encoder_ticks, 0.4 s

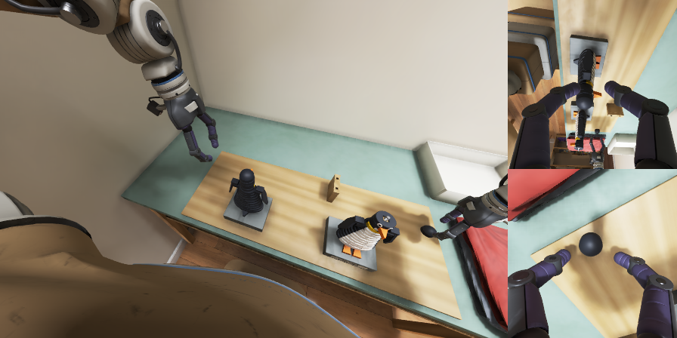R joints 97 41 -125 61 -64 19 -37, 456 -453 845, -1 0 -100, -87 50 1, 54, tips 0 -35 146, 0 35 146. L joints 143 44 -124 125 -56 32 3, 333 226 1061, 4 -25 -97, 99 17 -1, 29, tips 0 23 146, 0 -23 146. Torso joints 501. Base. Head 20 52. Camera 93 25 1363, 58 21 -79, 34 -94 0
3153,2514,625,2747,1318,2261,1629,54,0,-35,146,0,35,146,3672,2545,632,3466,1408,2409,2082,29,0,23,146,0,-23,146,501,0,0,2048,2277,2639

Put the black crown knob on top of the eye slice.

3141,2510,624,2739,1331,2255,1634,54,0,-35,146,0,35,146,3671,2544,631,3466,1408,2409,2082,30,0,24,146,0,-23,146,501,0,0,2048,2275,2639
